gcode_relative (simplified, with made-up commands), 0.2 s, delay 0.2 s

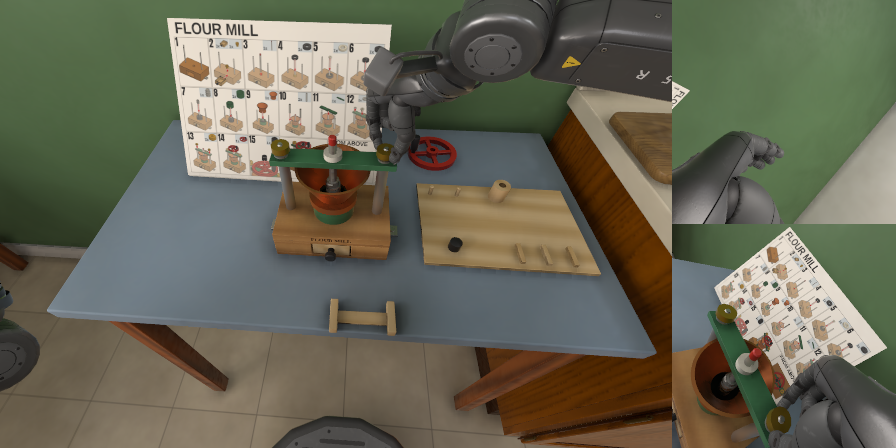R 504 -40 999, 0 0 -100, 84 54 0, 11, tips 12 28 124, 15 63 125, 7 45 62, -10 42 56, -22 42 51. L 308 442 1122, 0 0 100, -97 -26 0, 96, tips 15 11 123, 21 -104 125, 4 -105 125, -12 -105 122, -28 -103 103. Base. Head 4 45. Camera 131 7 1292, 62 4 -79, 6 -100 -1

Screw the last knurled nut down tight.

T1 G91 G1 X0.0 Y0.0 Z0.0 A0.1 B0.0 C-6.2 S0.0
